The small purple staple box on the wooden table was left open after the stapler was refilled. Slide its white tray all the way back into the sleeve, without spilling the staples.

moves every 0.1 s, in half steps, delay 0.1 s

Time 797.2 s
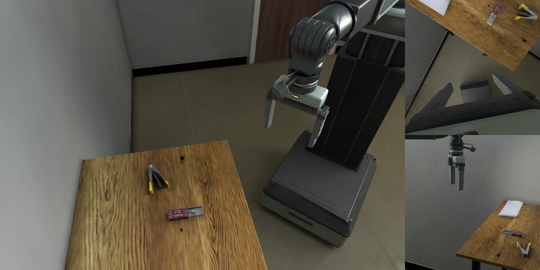C545 R550642383500600500418500558110e566575402

hold
R484500494500494500500
R458500486500486500500
R430500477498478501500
R409500469498472501500
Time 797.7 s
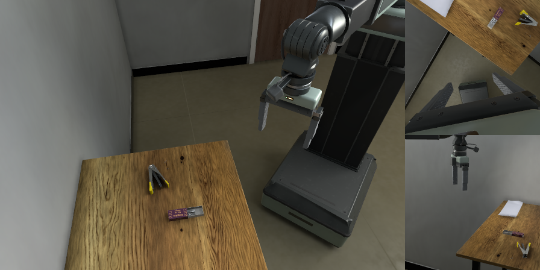C545 R544642381500600500415500552110e562575400

R398500465498466501500
R397500466498466501500
R397500466498466501500
R397500466498466501500
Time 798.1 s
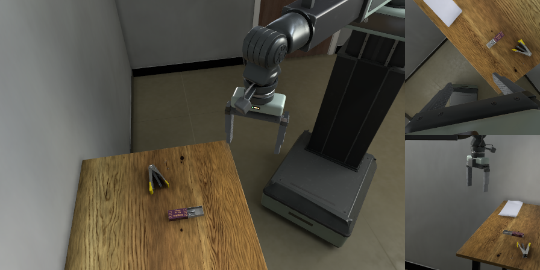C545 R522642373501600499405501530110e542575393

R396500464498466501500
R397500466496468502500
R397500466497466503500
R397500466497466503500
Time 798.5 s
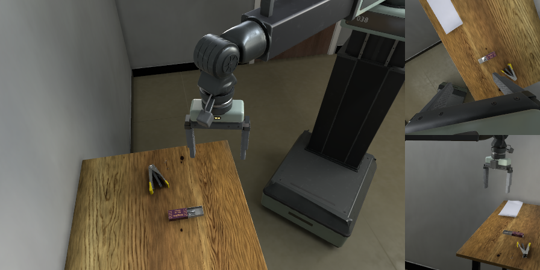C545 R500642365501600498400501505110e520575385

R409500469498470501500
R427500474498476501500
R453500484499484503500
R480498494
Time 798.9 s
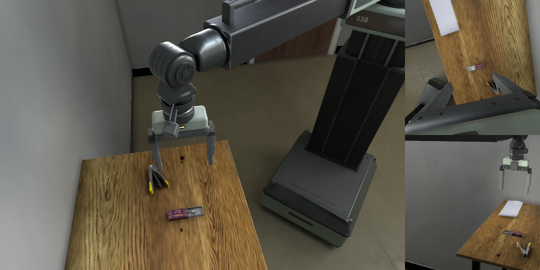C545 R482642359501600497401501484110e501575378

hold
hold
R500500500
R500506500e500506500
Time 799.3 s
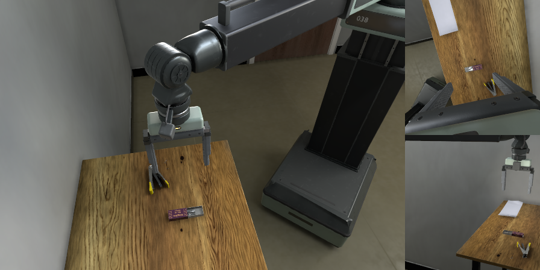C545 R481642359501600497402500483110e499575377

R500518500e500518500
R500530500e500530500
R500540500e500538500
R500548500e500544500
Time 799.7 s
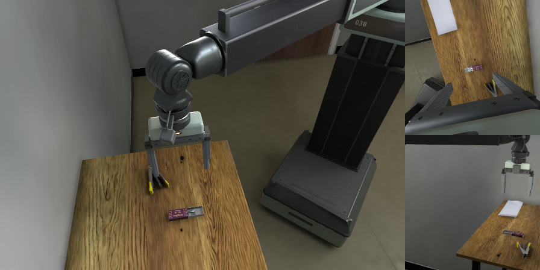C545 R481647359501600497401500483110e499579377

R500558500e500546500
R500558500e500544500
R500558500e500544500
R500556500e500544500
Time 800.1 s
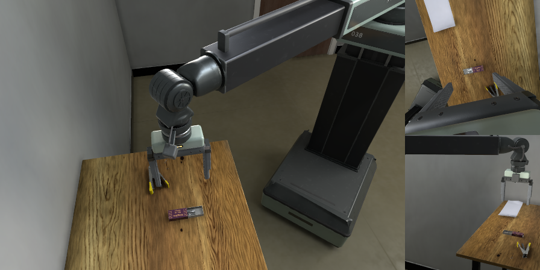C545 R481657359501600497401500483110e499589377

R500556500e500544500
R500558500e500546500
R500556500e500544500
R501558502e500544500
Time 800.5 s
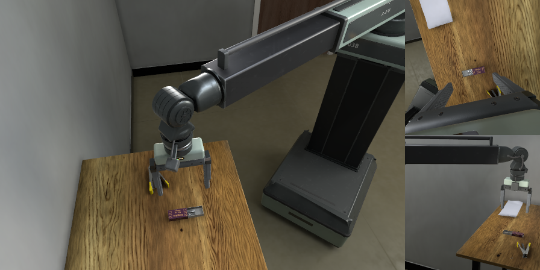C545 R481667359501600497401500483110e499599377

R501558502e501546502
R500556500e500544500
R500558500e500544500
R500558500e500544500
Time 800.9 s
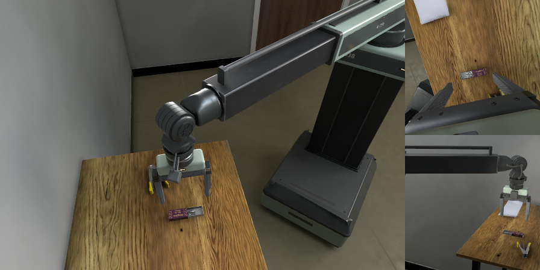C545 R481677359501600497401500483110e499609377

R500558500e500544500
R500554500e500544500
R500544500e501544502
R500530500e501532502
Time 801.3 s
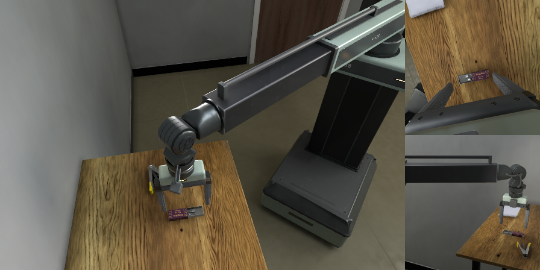C545 R481687359501600497401500483110e499619377

R500514500e500514500
hold
hold
R497498499
R495498498500498500500
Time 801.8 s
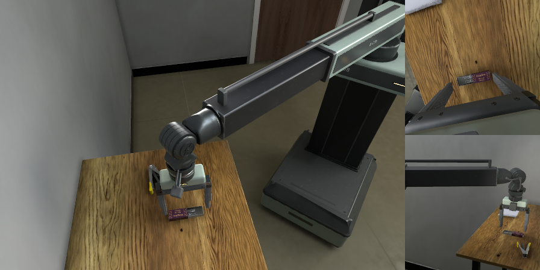C545 R481690359501600497401500483110e499623377

R495498498
hold
R500500500
hold
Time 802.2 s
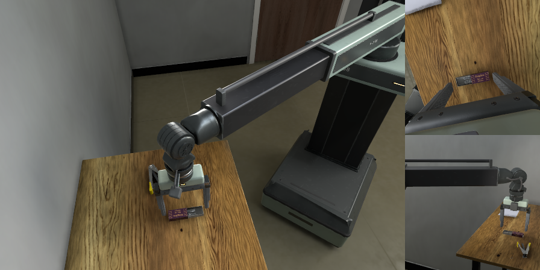C545 R480690358501600497402500482110e498623377

R500502500
R500510500e499512503
R500524500e499526503
R500536500e499536503
R500538500e499538503
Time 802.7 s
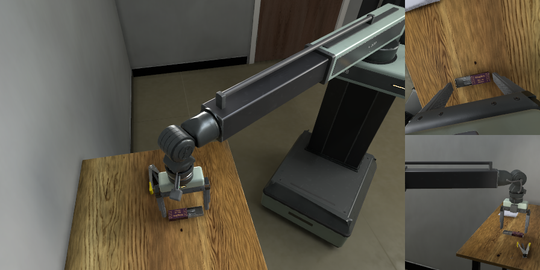C545 R480693358501600497402500482110e498625377

R500526500e499526503
hold
hold
hold
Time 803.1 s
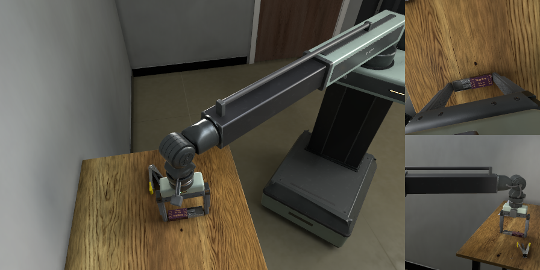C545 R480698358501600497402500482110e498631377

hold
R500498500500500500494
hold
hold
hold
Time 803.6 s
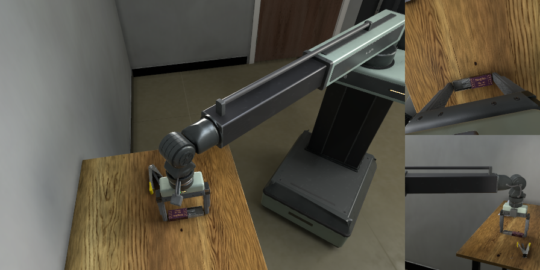C545 R480697358501600497402500482105e498630377

R500500500500500500494
hold
R500500500500500500494
hold
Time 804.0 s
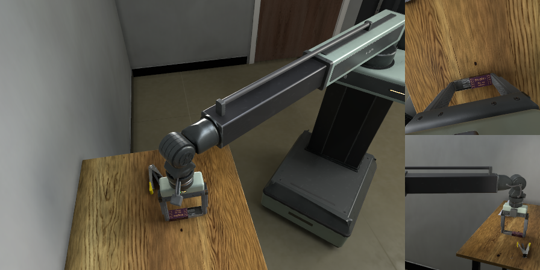C545 R480697358501600497402500482092e498630377

R500500500500500500494
hold
R500500500500500500494
hold
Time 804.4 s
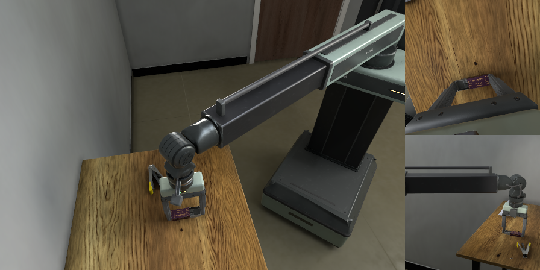C545 R480697358501600497402500482080e498630377

R500500500500500500494
hold
R500500500500500500494
hold
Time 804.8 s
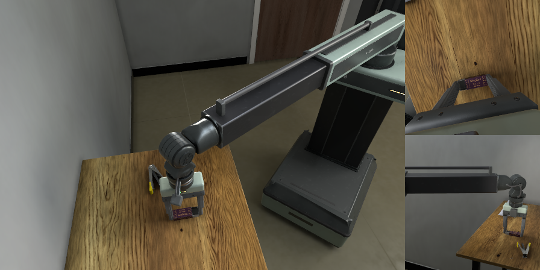C545 R480697358501600497402500482068e498630377

R500500500500500500494
hold
R500500500500500500494
hold
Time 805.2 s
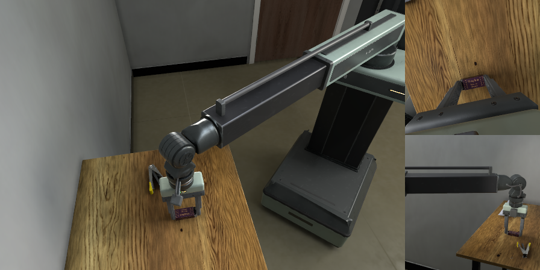C545 R480697358501600497402500482056e498630377

R500500500500500500496
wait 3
R500500500500500500540
R500500500500500500540
R500500500500500500540
R500500500500500500540
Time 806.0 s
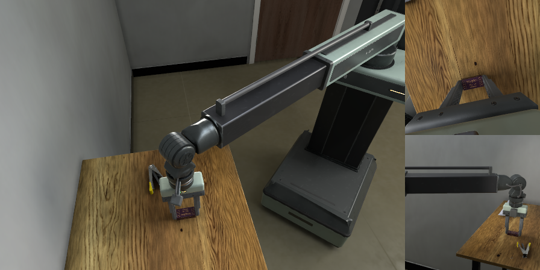C545 R480697358501600497402500482054e498630377

R500500500500500500540
R500500500500500500517
hold
hold
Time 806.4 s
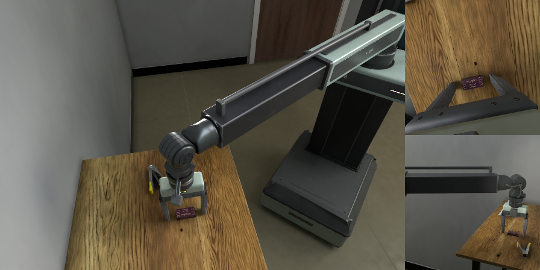C545 R480697358501600497402500482094e498630377

hold
hold
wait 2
R500496500
R500486500e501486502
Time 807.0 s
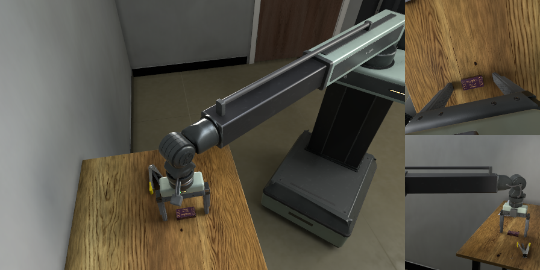C545 R480697358501600497402500482109e498630377

R500470500e501470502
R500454500e499460503
R501442502e500454504
R501442502e500454504
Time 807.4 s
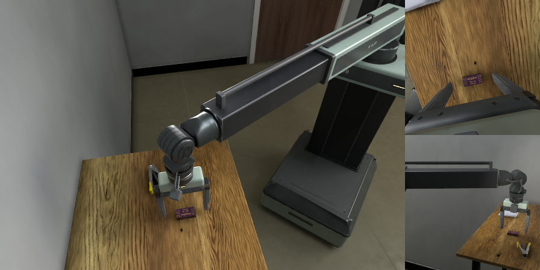C545 R480691358501600497402500482109e498625377

R500442500e501456502
R499440498500500500500e500456500
R502442499e501456502
R500450500e500456500
